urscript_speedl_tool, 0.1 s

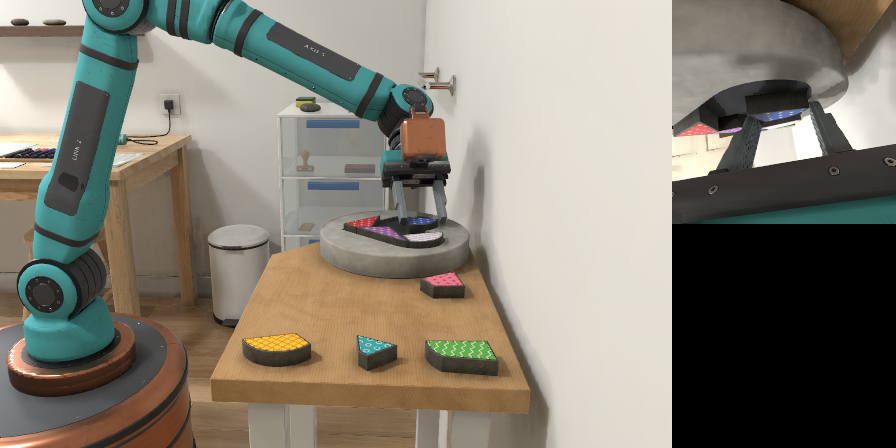R 139 274 932, 6 64 -77, 100 0 8, 54. Camera 329, 0 30 96, 100 0 0

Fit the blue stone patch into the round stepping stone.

speedl(in_tool([0.006, 0.000, -0.002, 0.00, 0.00, 0.00]), a=5)
rq_move(96)
